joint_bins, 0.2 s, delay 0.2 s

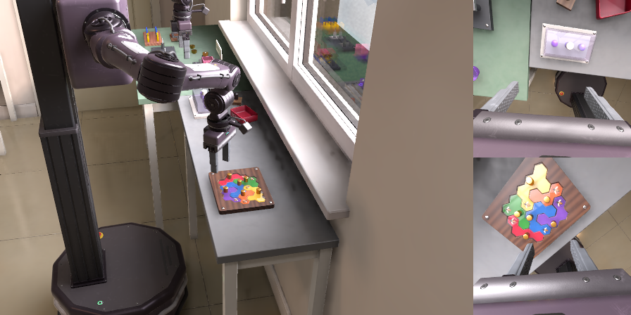R joints 100 74 -121 125 -71 -10 1, 348 -299 112, 1 0 -100, -67 -75 0, 60. L joints -19 114 17 132 -72 15 141, 348 322 233, 0 0 -100, 0 -100 0, 110. Torso joints 740. Base. Camera 76 -1529 936, 21 82 -54, 97 -25 1

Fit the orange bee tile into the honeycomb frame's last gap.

128 128 128 128 128 128 128 139 128 128 128 128 128 128 128 255 128 128 128 128
